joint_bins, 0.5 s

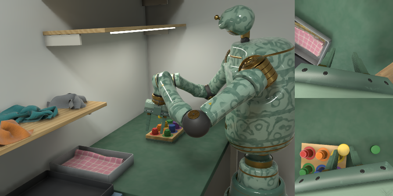R joints 32 39 -29 123 79 -127 91, 471 -249 90, 38 -2 -93, -7 -100 0, 34. L joints 65 36 -57 116 110 -136 26, 470 164 151, 21 0 -98, -98 0 -21, 51. Torso joints 311. Base. Camera 331 1336 579, 13 -96 -24, -99 -12 -5

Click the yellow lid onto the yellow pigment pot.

128 119 112 139 123 117 150 0 128 128 128 128 128 128 128 117 128 128 128 128
